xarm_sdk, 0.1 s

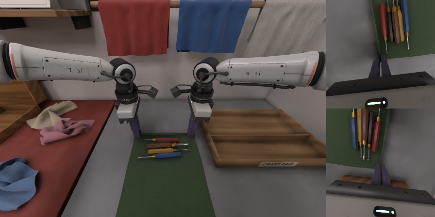R 516 -112 22, 3 4 -100, 100 1 3, 3. L 512 104 21, 3 -4 -100, -100 0 -3, 6. Base. Camera 157 0 412, 80 0 -60, 0 -100 0
right.set_servo_cartesian([516.4, -112.1, 21.6, 178.4, -2.3, 90.6])
right.set_gripper_position(17)
left.set_servo_cartesian([512.2, 103.9, 20.8, -178.5, -2.3, -90.0])
left.set_gripper_position(43)
base.move(0.0, 0.0, 0.0)

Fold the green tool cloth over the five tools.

right.set_servo_cartesian([512.1, -112.1, 31.6, 176.9, -2.3, 90.7])
right.set_gripper_position(21)
left.set_servo_cartesian([508.9, 104.9, 30.7, -177.0, -2.3, -90.1])
left.set_gripper_position(31)
base.move(-0.1, 0.0, 0.0)
